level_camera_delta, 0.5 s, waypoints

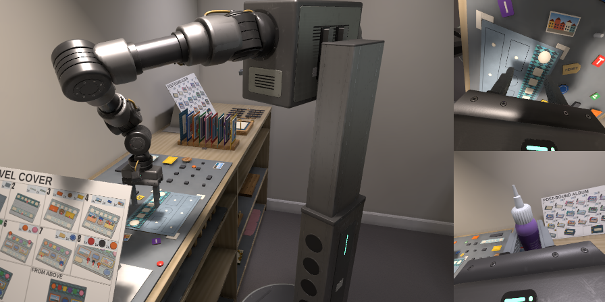R 72 253 1610, -97 14 19, 19 0 98, 32. L -253 537 893, 0 100 0, -99 0 16, 62. Base. Camera 1467, 0 38 93, 100 0 0

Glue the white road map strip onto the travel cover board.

R503501502500500500468 L502498503500500500500 B500500498
